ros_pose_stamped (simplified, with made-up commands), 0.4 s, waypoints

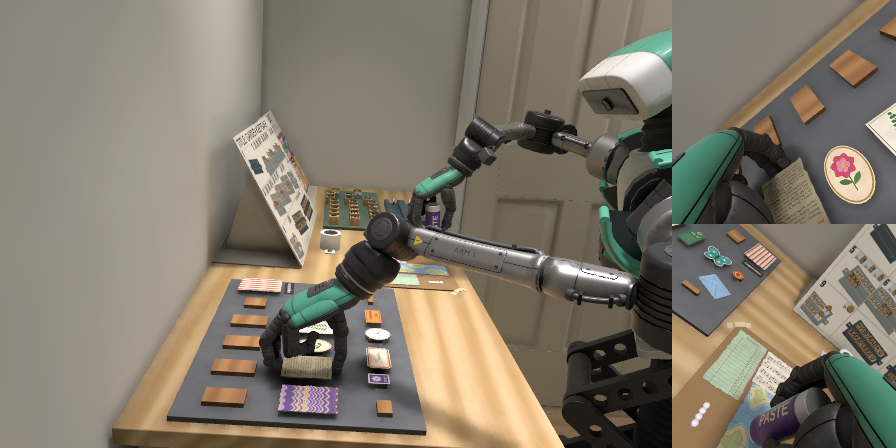R 474 -27 94, -8 -2 -100, 92 39 -8, 24, tips 15 26 124, 24 65 125, 6 64 124, -10 43 56, -22 42 51. L 519 474 22, -1 3 -100, -92 -39 -1, 67, tips 15 -5 124, 24 -87 125, 6 -87 125, -10 -40 65, -21 -39 59. Base. Camera 220 1129 440, 36 -89 -28, -92 -39 6
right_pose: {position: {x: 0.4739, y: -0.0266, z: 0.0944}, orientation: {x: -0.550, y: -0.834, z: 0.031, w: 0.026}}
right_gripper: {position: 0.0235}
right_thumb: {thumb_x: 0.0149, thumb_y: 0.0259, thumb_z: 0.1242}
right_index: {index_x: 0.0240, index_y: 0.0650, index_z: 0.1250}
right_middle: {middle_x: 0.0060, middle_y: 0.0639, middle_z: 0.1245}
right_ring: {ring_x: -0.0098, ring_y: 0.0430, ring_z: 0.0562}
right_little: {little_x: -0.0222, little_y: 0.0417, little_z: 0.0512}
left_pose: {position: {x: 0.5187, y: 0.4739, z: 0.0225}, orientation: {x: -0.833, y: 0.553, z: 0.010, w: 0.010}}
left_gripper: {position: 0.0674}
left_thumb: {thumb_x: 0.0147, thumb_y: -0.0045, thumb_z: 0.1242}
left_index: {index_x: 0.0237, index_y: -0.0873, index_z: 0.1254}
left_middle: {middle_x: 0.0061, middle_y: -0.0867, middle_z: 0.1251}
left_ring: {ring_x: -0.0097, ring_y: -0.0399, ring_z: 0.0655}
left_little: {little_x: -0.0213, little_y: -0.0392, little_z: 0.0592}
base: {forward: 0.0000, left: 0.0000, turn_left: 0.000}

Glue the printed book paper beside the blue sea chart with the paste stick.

right_pose: {position: {x: 0.4741, y: -0.0267, z: 0.0944}, orientation: {x: -0.550, y: -0.834, z: 0.031, w: 0.026}}
right_gripper: {position: 0.0088}
right_thumb: {thumb_x: 0.0169, thumb_y: 0.0410, thumb_z: 0.1202}
right_index: {index_x: 0.0226, index_y: 0.0554, index_z: 0.1223}
right_middle: {middle_x: 0.0059, middle_y: 0.0588, middle_z: 0.1226}
right_ring: {ring_x: -0.0099, ring_y: 0.0424, ring_z: 0.0558}
right_little: {little_x: -0.0219, little_y: 0.0418, little_z: 0.0513}
left_pose: {position: {x: 0.5184, y: 0.4743, z: 0.0260}, orientation: {x: -0.833, y: 0.553, z: 0.010, w: 0.011}}
left_gripper: {position: 0.0656}
left_thumb: {thumb_x: 0.0147, thumb_y: -0.0059, thumb_z: 0.1242}
left_index: {index_x: 0.0236, index_y: -0.0861, index_z: 0.1255}
left_middle: {middle_x: 0.0061, middle_y: -0.0858, middle_z: 0.1250}
left_ring: {ring_x: -0.0105, ring_y: -0.0408, ring_z: 0.0647}
left_little: {little_x: -0.0212, little_y: -0.0392, little_z: 0.0588}
